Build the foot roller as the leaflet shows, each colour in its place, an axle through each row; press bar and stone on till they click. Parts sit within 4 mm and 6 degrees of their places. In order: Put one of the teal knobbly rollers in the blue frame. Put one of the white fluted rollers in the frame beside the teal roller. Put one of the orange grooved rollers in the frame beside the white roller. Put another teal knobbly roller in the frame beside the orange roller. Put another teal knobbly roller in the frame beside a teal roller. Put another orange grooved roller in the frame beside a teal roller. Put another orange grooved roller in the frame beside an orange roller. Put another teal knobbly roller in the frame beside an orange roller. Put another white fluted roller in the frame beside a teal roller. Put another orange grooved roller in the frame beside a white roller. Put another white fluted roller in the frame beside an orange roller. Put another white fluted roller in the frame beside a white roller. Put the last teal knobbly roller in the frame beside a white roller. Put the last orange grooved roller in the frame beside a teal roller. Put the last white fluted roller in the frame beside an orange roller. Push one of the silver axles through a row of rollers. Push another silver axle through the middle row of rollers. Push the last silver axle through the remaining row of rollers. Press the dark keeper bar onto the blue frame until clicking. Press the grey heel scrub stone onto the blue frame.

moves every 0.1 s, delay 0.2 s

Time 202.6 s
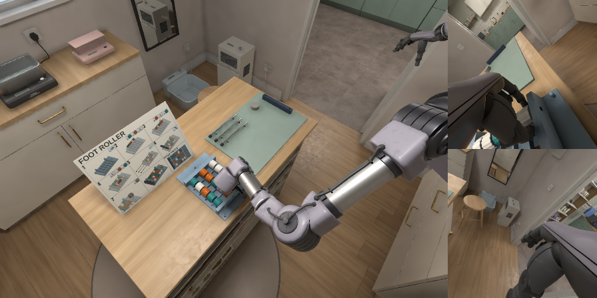C555 R706660492500600500463500593096t515488623i526605624m505606625r484606622l460602603e773573424 L515737375489599511443502418020t515479624i522431626m505456567r488458559l472461554e544648296

Lt500505500i501495500
Lt500505500i501493500m500500503r500501503l500501503
Lm500500505r500501505l500501504
Lt500501500i500498500m500500505r500501505l500501504
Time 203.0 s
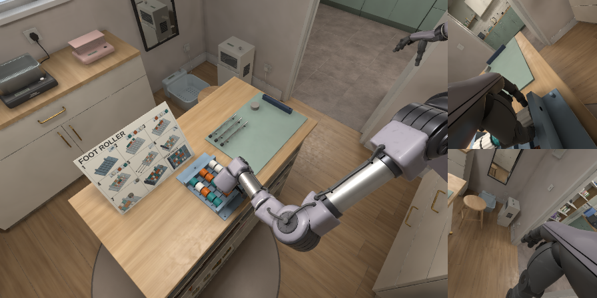C555 R706660492500600500463500593096t515488623i526605624m505606625r484606622l460602603e773573424 L515737375489599511443502418025t515482624i523427626m505456567r488458559l473461554e544648296

Lm500500504r500501504
Lt500499500
hold
Ll500500501
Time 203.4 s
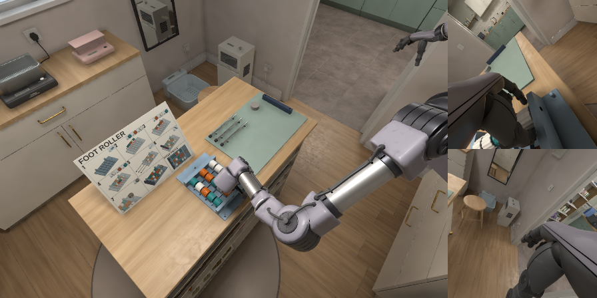C555 R706660492500600500463500593096t515488623i526605624m505606625r484606622l460602603e773573424 L515737375489599511443502418029t515484624i523424626m505457574r489460566l473462560e544648296

hold
hold
Lt500502500i500499500
hold
Lt500501500
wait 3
L500494500
L500485499
L499477499
L500474500
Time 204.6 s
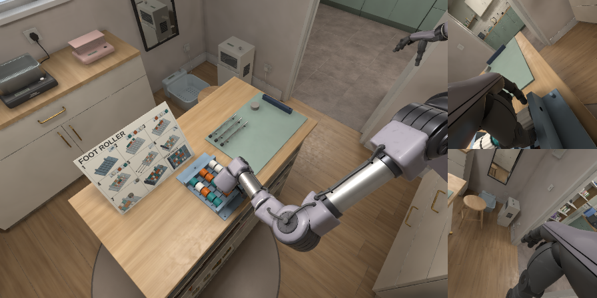C555 R706660492500600500463500593096t515488623i526605624m505606625r484606622l460602603e773573424 L515735375488599511443502418030t515485624i523423626m505457574r489460566l473462560e542644295

L500475500
L500477500
L500483500
hold
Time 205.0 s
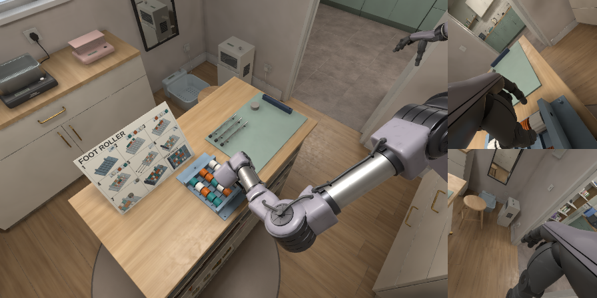C555 R706660492500600500463500593096t515488623i526605624m505606625r484606622l460602603e773573424 L515725375488599511443502418030t515485624i523423626m505457574r489460566l473462560e534628294

hold
hold
hold
Lt500501500i500498500m500500501
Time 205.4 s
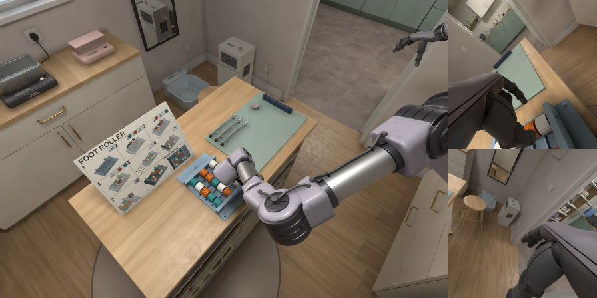C555 R706660492500600500463500593096t515488623i526605624m505606625r484606622l460602603e773573424 L515722375489599511443502418030t515485624i523423626m505457574r489460566l473462560e532625294

Lt500507501i501491501m500499512
Lt500516501i502482501m500486535
Lt500523499i502477498m500463546
Lt500520498i502484498m500443536
Li501489498m500453516
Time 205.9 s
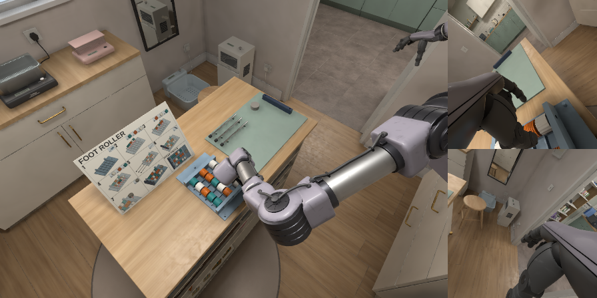C555 R706660492500600500463500593096t515488623i526605624m505606625r484606622l460602603e773573424 L515722375489599511443502418051t515496625i524409627m505451600r489460566l473462560e532625294

Lm500472502
hold
hold
L504500513500496499500t500498501i500504501m500504500
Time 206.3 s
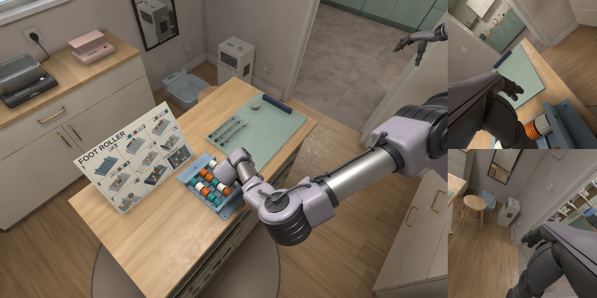C555 R706660492500600500463500593096t515488623i526605624m505606625r484606622l460602603e773573424 L515722375489599511443502418096t515512623i526396625m505396626r489460566l473462560e532625294

L508500527500491498500t500494501i499507500m500508500
L513500539500488498500t500491501i499509500m500511500
L513499545500486499500t500489501i499507499m500511500
L515500553500483498500t500490500i499507499m500511500
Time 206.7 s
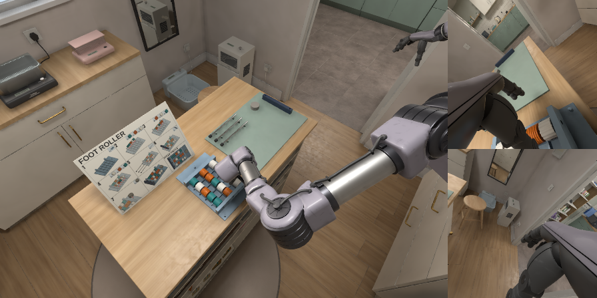C555 R706660492500600500463500593096t515488623i526605624m505606625r484606622l460602603e773573424 L517722382490599510450503413092t515509624i525403626m505400625r489460566l473462560e538637294

L516500557500481498500i499508500m500511500
L517500560499480498500t500496499i499510500m500511500
L518499561499480498500t500494500i499511500m500511500
L518499562500480498500t500491500i499511500m500511500
